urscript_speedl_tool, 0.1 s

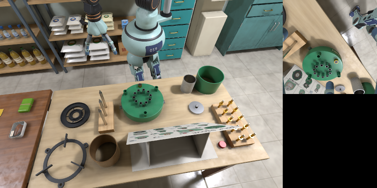R -211 466 664, 0 100 0, 86 0 52, 142, tips 0 -82 147, 71 41 147, -71 41 147. Base. Camera 766, -1 80 61, 100 1 0

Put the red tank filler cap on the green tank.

speedl(in_tool([0.000, 0.000, 0.000, 0.00, 0.00, 0.00]), a=5)
rq_move(0)
set_thumb([0.000, 0.000, 0.000])
set_index([0.000, 0.000, 0.000])
set_middle([0.000, 0.000, 0.000])
set_base([0.194, 0.062, 0.00])
